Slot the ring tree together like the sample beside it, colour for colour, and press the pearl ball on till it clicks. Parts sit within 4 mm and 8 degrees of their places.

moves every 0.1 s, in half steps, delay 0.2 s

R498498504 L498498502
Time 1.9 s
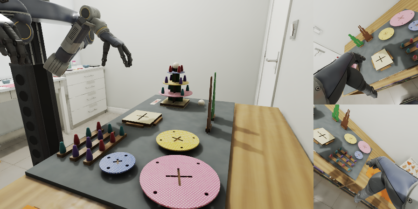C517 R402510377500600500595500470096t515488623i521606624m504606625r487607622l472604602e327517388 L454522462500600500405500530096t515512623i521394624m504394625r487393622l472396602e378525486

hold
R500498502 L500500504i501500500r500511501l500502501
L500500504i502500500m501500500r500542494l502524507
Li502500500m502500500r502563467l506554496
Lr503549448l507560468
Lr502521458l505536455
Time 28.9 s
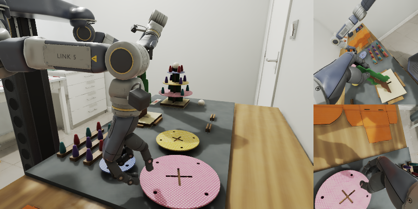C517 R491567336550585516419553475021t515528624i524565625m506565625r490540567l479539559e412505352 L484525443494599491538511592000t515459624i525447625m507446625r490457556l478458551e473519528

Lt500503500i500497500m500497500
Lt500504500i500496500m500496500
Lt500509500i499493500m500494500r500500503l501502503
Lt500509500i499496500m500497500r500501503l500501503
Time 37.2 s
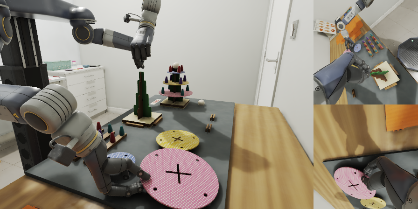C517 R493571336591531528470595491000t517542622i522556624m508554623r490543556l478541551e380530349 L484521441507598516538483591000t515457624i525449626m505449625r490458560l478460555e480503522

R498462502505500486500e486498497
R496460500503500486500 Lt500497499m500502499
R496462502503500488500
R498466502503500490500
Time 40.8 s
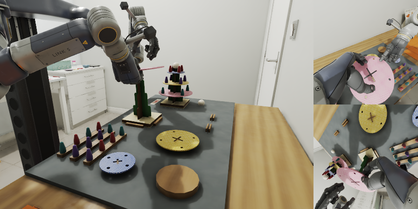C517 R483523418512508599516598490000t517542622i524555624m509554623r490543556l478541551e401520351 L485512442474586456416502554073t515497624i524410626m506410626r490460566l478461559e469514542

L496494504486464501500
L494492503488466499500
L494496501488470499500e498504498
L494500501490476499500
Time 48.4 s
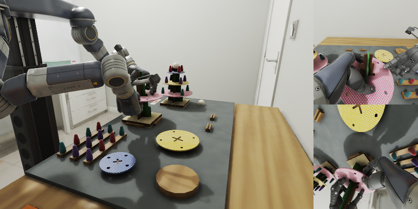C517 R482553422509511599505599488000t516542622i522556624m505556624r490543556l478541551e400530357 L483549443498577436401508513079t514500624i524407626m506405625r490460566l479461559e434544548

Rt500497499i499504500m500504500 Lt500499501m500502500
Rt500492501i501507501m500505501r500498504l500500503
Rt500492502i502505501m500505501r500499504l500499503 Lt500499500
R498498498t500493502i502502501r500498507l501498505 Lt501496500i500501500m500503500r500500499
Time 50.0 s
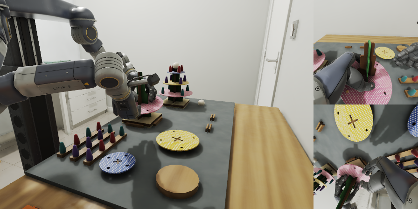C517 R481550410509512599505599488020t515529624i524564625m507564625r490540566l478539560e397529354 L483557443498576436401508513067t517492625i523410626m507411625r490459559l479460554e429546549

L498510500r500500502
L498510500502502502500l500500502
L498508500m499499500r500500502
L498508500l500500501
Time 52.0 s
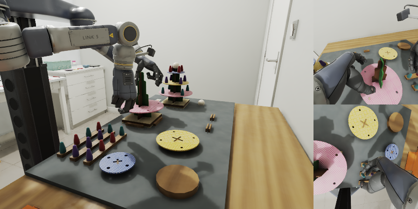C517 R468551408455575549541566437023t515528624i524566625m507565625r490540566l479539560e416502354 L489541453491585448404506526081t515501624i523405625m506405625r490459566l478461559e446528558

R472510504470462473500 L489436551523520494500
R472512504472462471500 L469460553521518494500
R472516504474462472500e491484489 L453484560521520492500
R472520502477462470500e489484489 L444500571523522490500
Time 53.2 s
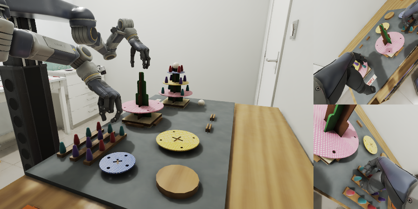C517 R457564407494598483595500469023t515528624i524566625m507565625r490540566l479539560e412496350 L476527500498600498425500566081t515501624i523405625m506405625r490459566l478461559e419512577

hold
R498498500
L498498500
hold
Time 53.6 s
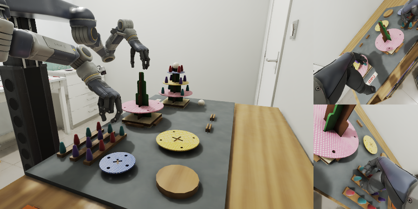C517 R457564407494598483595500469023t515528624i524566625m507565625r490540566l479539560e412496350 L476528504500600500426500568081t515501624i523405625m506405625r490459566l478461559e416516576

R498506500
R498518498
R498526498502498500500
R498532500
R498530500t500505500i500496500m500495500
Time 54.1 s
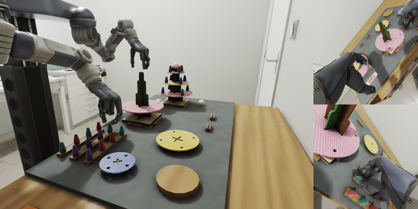C517 R457567407494598483595500470023t515528624i524566625m507565625r490540566l479539560e412498350 L476528504500600500426500568081t515501624i523405625m506405625r490459566l478461559e416516576

R498522500e504506504
R498512500t500505500i500495500m500495500
R498504500t500504500i500495500m500495500
Rt500499500i500495500m500495500
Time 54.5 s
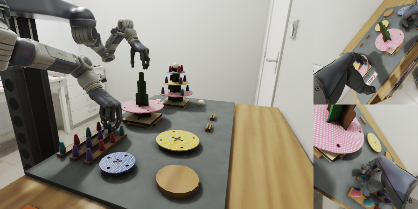C517 R457572407494599484595501470016t515531624i524563625m507562625r490540566l479539560e412501351 L476528504500600500426500568081t515501624i523405625m506405625r490459566l478461559e416516576

Rt500499500i500495500m499500500
Rt500502500i500499500m500499500
Rt500505499m500499499r500500499l500500499
Rm500498499l500501498
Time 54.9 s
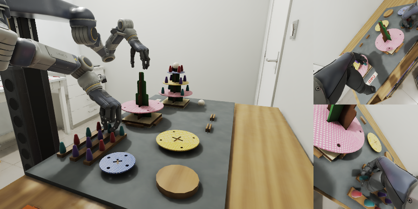C517 R457572407494599484595501470012t515531625i524558626m506559626r490540566l479539560e412501351 L476528504500600500426500568081t515501624i523405625m506405625r490459566l478461559e417516576

R498492498t501503499r500500498
R498478500
R495456508500496498500l500500499
R494438524500488500500e510466503
R492428541500482500500e521460512
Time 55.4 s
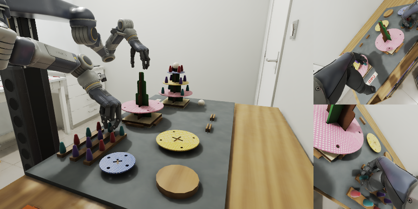C517 R457570407494599484595500470011t515533624i524559626m506558625r490540564l479540558e412500350 L476528504500600500426500568081t515501624i523405625m506405625r490459566l478461559e417516576

R491426557500478500500e530462521
R488426567500476500500
R490428571500474500500
R494432574500472500500
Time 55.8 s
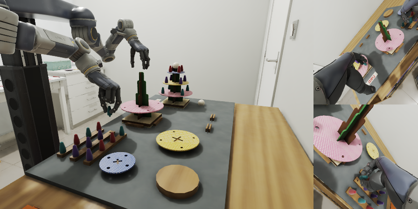C517 R456556415497599483598500482011t515533624i524559626m506558625r490540564l479540557e416492353 L476528504500600500426500568081t515501624i523405625m506405625r490459566l478461559e416516576

R499436576500472500500e540464546
R513442577500472500500
R527452581500470500500
R543468578500470500500
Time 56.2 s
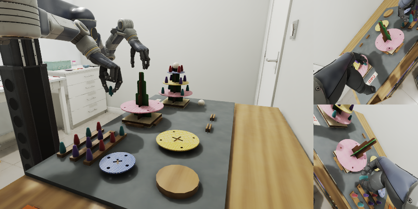C517 R455541432500598483600500502011t515533624i524559626m506558625r490540564l479540557e424485361 L476528504500600500426500568081t515501624i523405625m506405625r490459566l478461559e417516576

R558484573502472498500e528494547
R562504566502474498500
R559526555500476498500t499503500m500499500
R548550542500476498500
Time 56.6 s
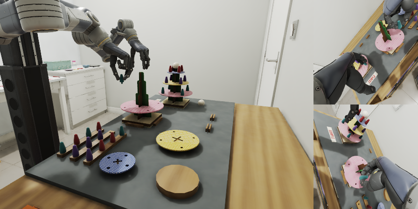C517 R465533449504598483597500524011t515533624i524559626m506558625r490540564l479540557e432482372 L476528504500600500426500568081t515501624i523405625m506405625r490459566l478461559e417516576

R532574527502478498500e505540512
R517578514502484498500
R506564503502490498500
R498542498
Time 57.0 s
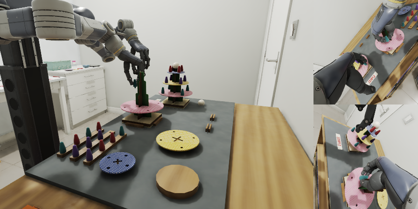C517 R476543460507598484591500541011t515533625i524559626m506559626r490540564l479540557e435488378 L476528504500600500426500568081t515501624i523405625m506405625r490459566l478461559e417516576

hold
R498502498500500500500
hold
hold
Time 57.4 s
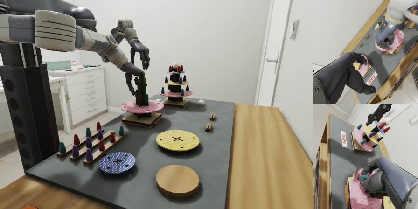C517 R477553460508599485589499545011t515533625i524559626m506559626r490540564l479540557e435494378 L476528504500600500426500568081t515501624i523405625m506405625r490459566l478461559e417516576

R496506500
R494512501
R496514502
R498512500
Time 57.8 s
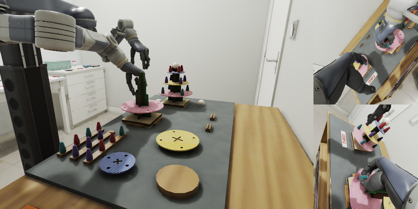C517 R477553460508599485589500545011t515533625i524559626m506559626r490540564l479540557e435494378 L476528504500600500426500568081t515501624i523405625m506405625r490459566l478461559e417516576

R496512498
R496512498
hold
hold
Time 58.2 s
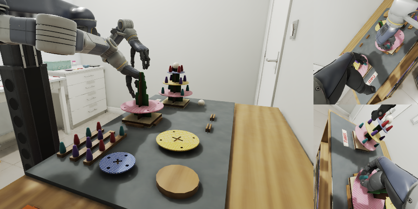C517 R477557460508598485589500545011t515533625i524559626m506559626r490540564l479540557e435496378 L476528504500600500426500568081t515501624i523405625m506405625r490459566l478461559e417516576

hold
Rt500501500
Rt499500500i500499500m500499500
Rt500499500i500502500m500502500
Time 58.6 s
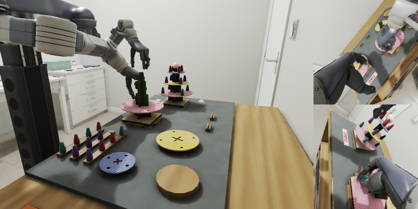C517 R477557460508598485589500545011t515533625i524559626m506559626r490540564l479540557e435497378 L476528504500600500426500568081t515501624i523405625m506405625r490459566l478461559e417516576

Rt500497500i500503500m500503500
Rt500496500i500505500m500505500
Rt500495500i500506500m500506500r500500501l500500501
hold
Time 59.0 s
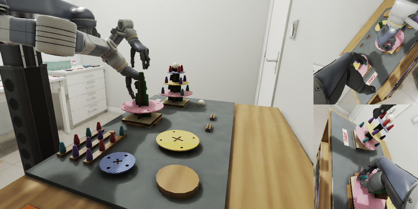C517 R476557460508599485589500545016t514530625i524561626m506561626r490540564l479540557e435497378 L476528504500600500426500568081t515501624i523405625m506405625r490459566l478461559e417516576

Rt501499499r500500502l500500501
Rm500500499l500500501
hold
R498488500
R498466500e502474498
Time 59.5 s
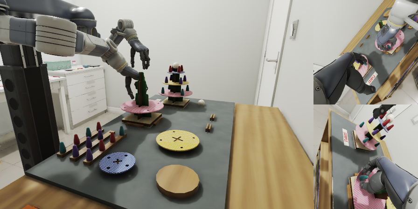C517 R476557460508599485589500545024t515527624i524566626m506566625r490540566l478540559e435497378 L476528504500600500426500568081t515501624i523405625m506405625r490459566l478461559e417516576

R496444498500502500500
R495428493500506500500t500501500
R489422485500510500500
R478424472500514500500e491454483
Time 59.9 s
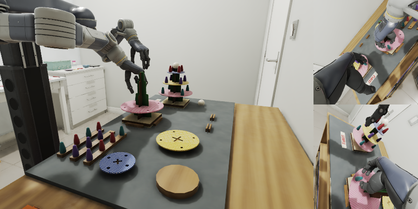C517 R476549460508599485590500544024t515527624i524566626m506566625r490540566l478540559e435492378 L476528504500600500426500568081t515501624i523405625m506405625r490459566l478461559e417516576

R464438453500518500500
R452458433498520500500
R449480423500522500500
R451500415500522500500e457494438
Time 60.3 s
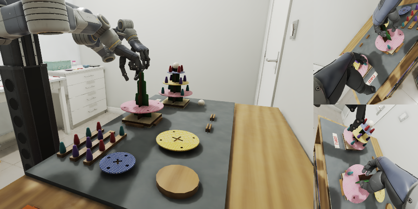C517 R471534452506599484594499534023t515528624i524566626m506566625r490540566l478540559e433484374 L476528504500600500426500568081t515501624i523405625m506405625r490459566l478461559e417516576

R462518410500524502500e451500435
R476530408498524502500
R492540411498524500500
R506548414500522500500
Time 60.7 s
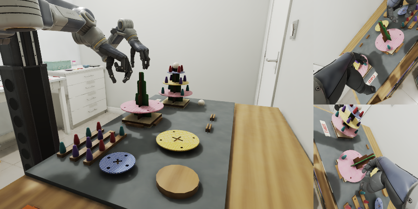C517 R462535434503599483599499517023t515528624i524566626m506566625r490540566l478540559e424482361 L476528504500600500426500568081t515501624i523405625m506405625r490459566l478461559e417516576

R515554417500522500500e453522460
R521558422500522500500
R522562428500520500500
R520568435500518500500
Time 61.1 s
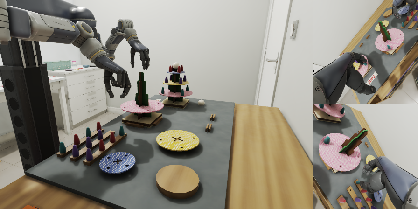C517 R464546415500599483600500500023t515528624i524566626m506566625r490540566l478540559e413488350 L476528504500600500426500568081t515501624i523405625m506405625r490459566l478461559e416516576

R514566451498514500500e483534492
R506554472498508500500e494524499
R501536490500504500500e500520504
Re500510502
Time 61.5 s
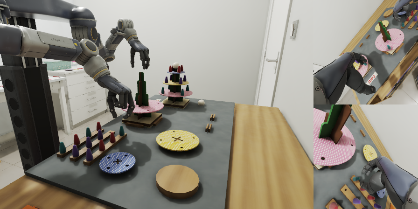C517 R468561403498598483599500488023t515528624i524566626m506566625r490540566l478540559e406496346 L476528504500600500426500568081t515501624i523405625m506405625r490459566l478461559e417516576

R498502500
hold
hold
hold
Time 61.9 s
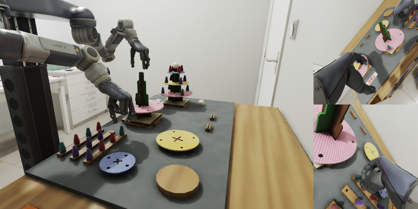C517 R468564402497598483599500487023t515528624i524566626m506566625r490540566l478540559e406498346 L476528504500600500426500568081t515501624i523405625m506405625r490459566l478461559e416516576

R498510500
R498522500498502498500
R498530500
R500530500t500503500i500494499m500496500
R498526500t500504500
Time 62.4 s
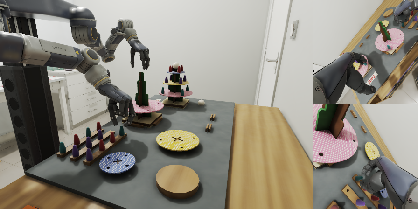C517 R468567402498598482599500486023t515528624i524566626m506566625r490540566l478540559e406500347 L476528504500600500426500568081t515501624i523405625m506405625r490459566l478461559e416516576

R498518500t500504500i500494500m500496500e502502500
Rt500504500i500496500m500495500e502498500
Rt500504500i500496500
Rt500499500i499500500m500495500
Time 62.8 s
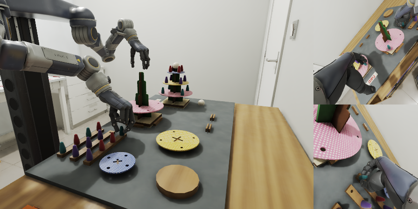C517 R469572402498598482599499486014t515532624i524561625m506562625r490540566l478540559e406503347 L476528504500600500426500568081t515501624i523405625m506405625r490459566l478461559e416516576

Rt500501500i499499500m500499500
Rt500503499i499498499r500500499
Rl501500499
R498498500r500500498
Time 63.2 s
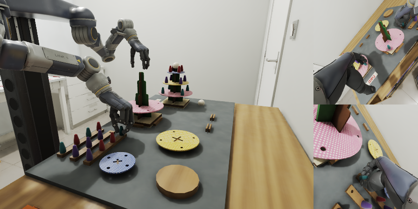C517 R469573402498598482599499486012t515532625i524559626m506558626r490540566l478540559e406503347 L476528504500600500426500568081t515501624i523405625m506405625r490459566l478461559e416516576

R498484500i500499500l500500499
R502466500500502500500l500500499
R515450507500506500500
R532440519500512500500e540474522
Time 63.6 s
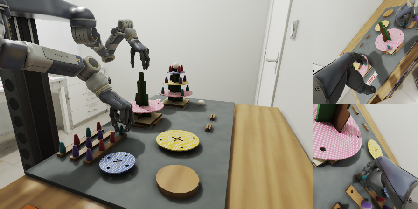C517 R469571402498598482599500486011t515533624i524559625m506559626r490540564l479540558e406502347 L476528504500600500426500568081t515501624i523405625m506405625r490459566l478461559e416516576

R552438529500518500500e561474541
R565440536500522500500e568478552
R571444542502524500500e571480564
R570450546500526500500e572482577
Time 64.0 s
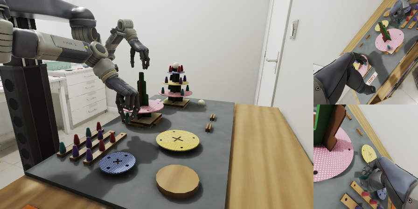C517 R476559406496598482597500477011t515533624i524559626m506559626r490540564l479540557e414497352 L476528504500600500426500568081t515501624i523405625m506405625r490459566l478461559e417516576

R565456556500526498500e569484586
R558462567500526498500e564486596
R547472576500526498500e557486603
R535482585500526500500
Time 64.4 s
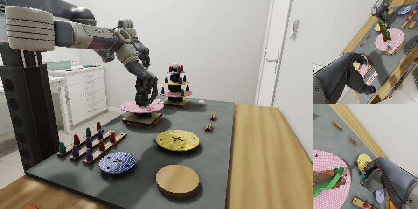C517 R491549416493598484591500459011t515533624i524559626m506559626r490540564l479540557e429493368 L476528504500600500426500568081t515501624i523405625m506405625r490459566l478461559e417516576

R524492592500524498500
R514502594500522498500
R507516581500520500500
R505528563500516500500e507510585
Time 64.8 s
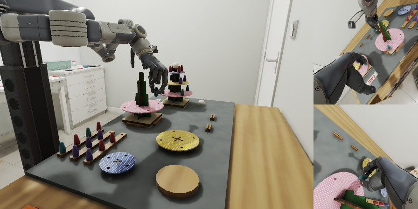C517 R500545435490599486582500442011t515533624i524559626m506559626r490540564l479540557e440492392 L476528504500600500426500568081t515501624i523405625m506405625r490459566l478461559e417516576

R503536534500508498500
R501536512500504498500
R498522500
hold
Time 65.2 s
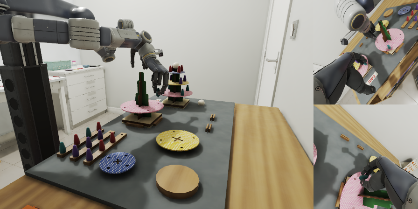C517 R501550450488598487574500433011t515533624i524559626m506559626r490540564l479540557e442494409 L476528504500600500426500568081t515501624i523405625m506405625r490459566l478461559e417515576

hold
hold
hold
R498498498
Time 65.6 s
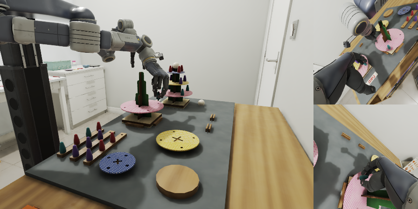C517 R501553450488598487574500432011t515533624i524559626m506559626r490540564l479540557e442496410 L476528504500600500426500568081t515501624i523405625m506405625r490459566l478461559e417515576

R498498496
hold
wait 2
R498504502
R498512502
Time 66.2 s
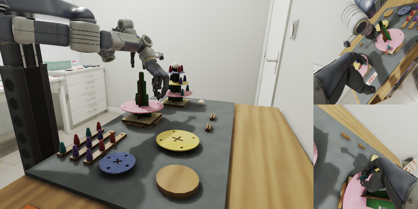C517 R502553449488599487574500432011t515533624i524559626m506559626r490540564l479540557e442496410 L476528504500600500426500568081t515501624i523405625m506405625r490459566l478461559e417516576

R498514502
R498512500
R496512500
R496512498
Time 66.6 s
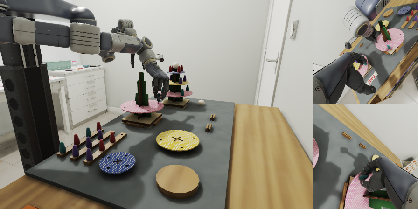C517 R502556450488598487574500432011t515533624i524559626m506559626r490540564l479540557e441497411 L476528504500600500426500568081t515501624i523405625m506405625r490459566l478461559e417516576

hold
hold
R498498500
hold
